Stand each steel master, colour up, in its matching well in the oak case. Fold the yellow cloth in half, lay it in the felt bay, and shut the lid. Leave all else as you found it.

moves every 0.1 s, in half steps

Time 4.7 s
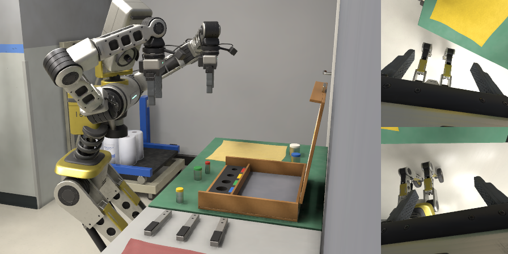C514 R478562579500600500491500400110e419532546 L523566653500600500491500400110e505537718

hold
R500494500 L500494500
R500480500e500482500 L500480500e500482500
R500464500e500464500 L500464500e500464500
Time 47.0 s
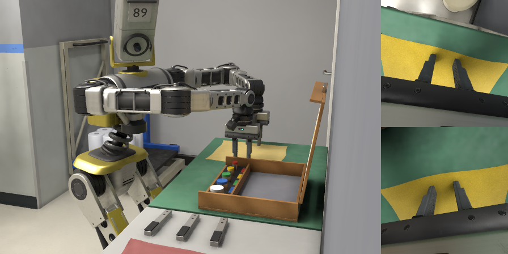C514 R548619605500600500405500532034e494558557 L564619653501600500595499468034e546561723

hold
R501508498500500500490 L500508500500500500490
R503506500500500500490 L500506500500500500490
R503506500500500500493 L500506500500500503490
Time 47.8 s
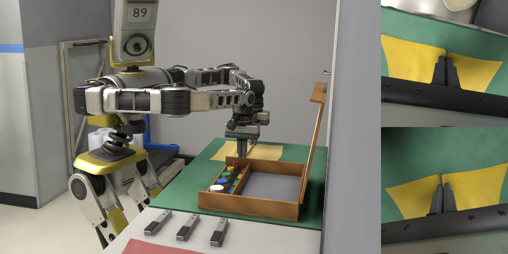C514 R548619605500600500405500532002e495558557 L564619653501600500595499468003e546561723

R501498498 L499498502
R501488498 L500490500
R501474498 L502476501
R500466500 L502466501
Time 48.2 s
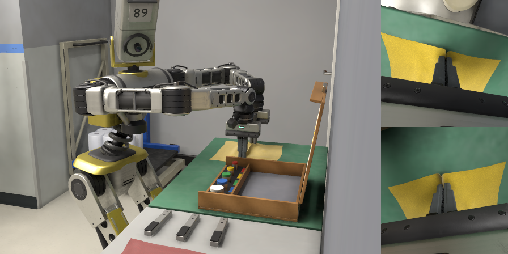C514 R548617605500600500405500532002e495557557 L564617653500600500595500468002e546561723

R498478499 L500476500
R498492499
hold
hold
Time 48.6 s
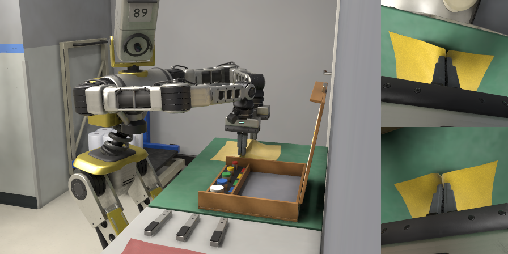C514 R548614605500600500405500532002e494555557 L564614653500600500595500468002e546560723

R501472498 L500472500
R503440500 L500440500e500478497
R500412500 L500412500
R500396500 L502396501
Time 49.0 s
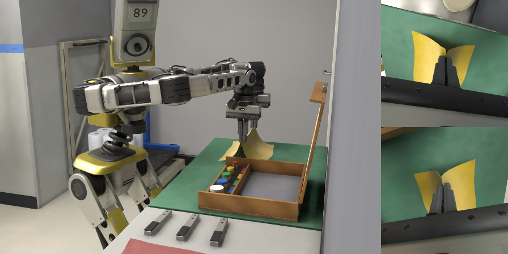C514 R548599605500600500405500532002e494550558 L564599653500600500595500468002e547557722

R500388497 L501390498
R500392490500500500500 L503392490
R505406465498500496500 L505404465500498497500
R512424435497500490500 L511424436499498492500
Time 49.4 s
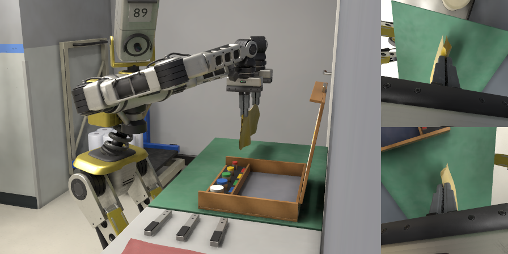C514 R549577600502600499405502532002e492538559 L565577648502600499595498469002e550550716

R516454408496500488500 L515456410496500488500e531460424
R518480395495500487500 L518482395496500485500
R520496389495500487500 L518496391496500485500
R520500389494500484500 L520502389494500484500
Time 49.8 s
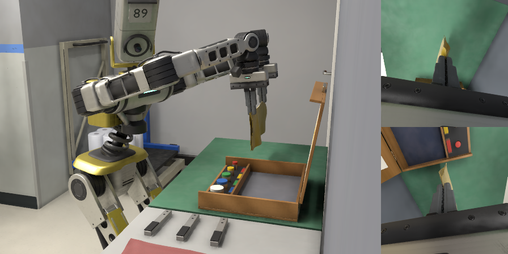C514 R553573577512599496406513532002e485536548 L569573625512599496594487469002e557543698

R518502388494500484500 L520504389494500484500
R517502389494500484500 L520502389494500484500
R518502388495500487500 L520502389494500484500
R518500388495500487500e469504464 L520504389494500484500
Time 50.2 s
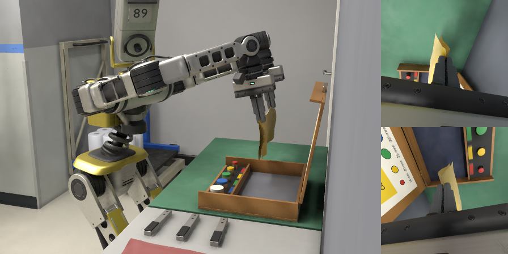C514 R556573553523597493408524531002e478538537 L572573601523597493592476469002e559540677

R520500389494500484500 L522504389494500484500
R518498391494500484500 L521504390494500484500
R518500391493500485500 L520502389494500484500
R520500389493500485500 L520502389494500484500
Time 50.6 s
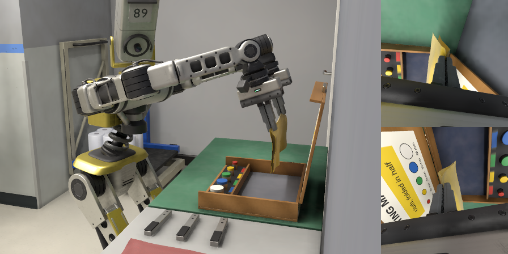C514 R560573529534593489411536529002e472540531 L576573577533594489589465471002e555538656

R518500388494500484500 L522502389494500484500
R518504391494500484500 L523508391494500484500
R521524407495500487500 L524528407496500485500
R522548430497500490500 L525550430496500488500
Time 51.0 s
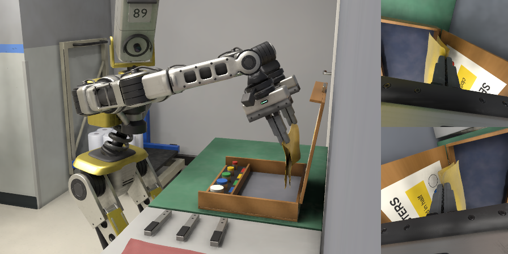C514 R564577508543589486415545528002e471544529 L580577556543589487585455472002e545540635

R519568459 L523570460
R508578486 L512582486
R488572504 L490578503
R468562511 L469566512
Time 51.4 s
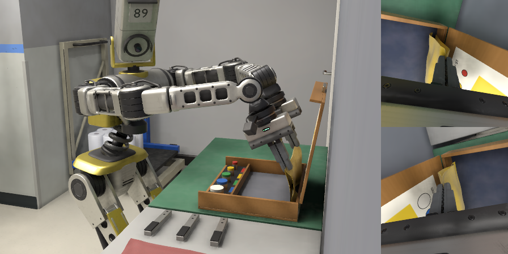C514 R564592505544588486416547527002e470552526 L580592553544589486584454472002e545547631

R454554514 L457556516
R450552516500500500500 L453552518
R448550517 L451552517
R448550517 L450552516
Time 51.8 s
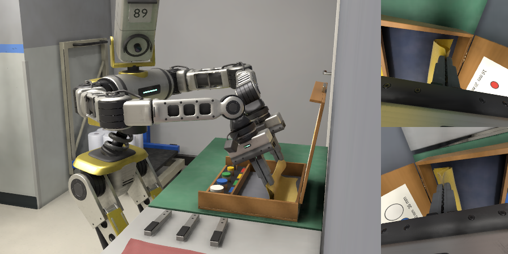C514 R553604509545588485416547527002e458557518 L569604556545588485584453472002e549551636

R448550515 L450550516
R450548516 L451550517
R455544515 L455544515
R462538512 L461538514e502508501
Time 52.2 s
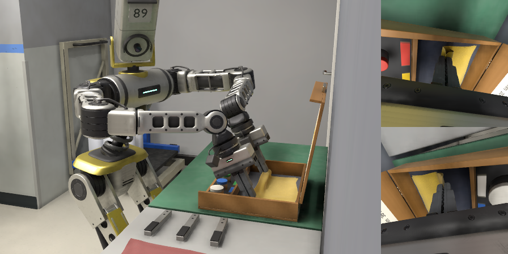C514 R543614512545588486416547527002e448561514 L559614560544588485584453472002e551555638

R478522507 L477524508
R492508501
hold
hold
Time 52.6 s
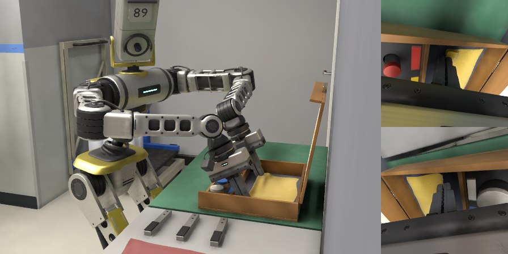C514 R541616513544588486416547527002e445562513 L557616560544588485584453472002e551555638

R500498500500500500514 L500498500500500500510
R500498500500500500510
hold
R502500501 L500500500
R499498502 L497498500
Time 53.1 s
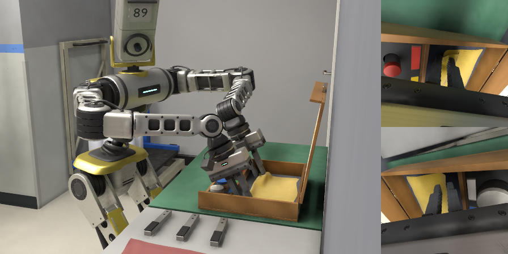C514 R541615512544588486416547528012e445562513 L557615560544588485584453472012e551555638

R490482503 L489482505
R481464506 L481462506
R478446507 L478442507
R481434506498500499540 L478430507500500500528
